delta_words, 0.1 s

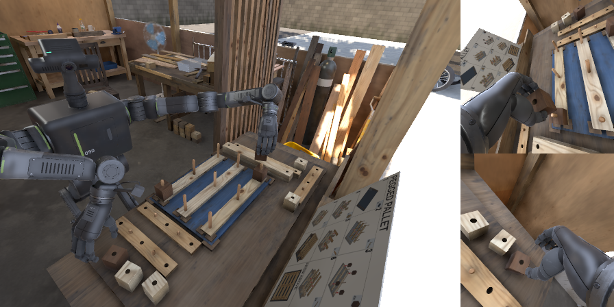R -327 592 358, 0 100 0, -31 0 -95, 60, tips 16 9 125, 21 84 126, 4 85 125, -13 84 122, -27 87 109. L 153 503 760, 0 100 0, 16 0 99, 45, tips 15 -17 124, 21 -77 125, 4 -77 125, -12 -76 122, -28 -73 109. Base. Camera 726, 3 58 82, 100 -5 0

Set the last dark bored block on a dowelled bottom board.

R right 3 down 5 away 1 tipaway 0 close 1t500500500i500499500m500500500r500499500l500500500 L left 5 away 3 cw 1 close 15t501477495i500511498m500506499r500503500l500500500 B500500500
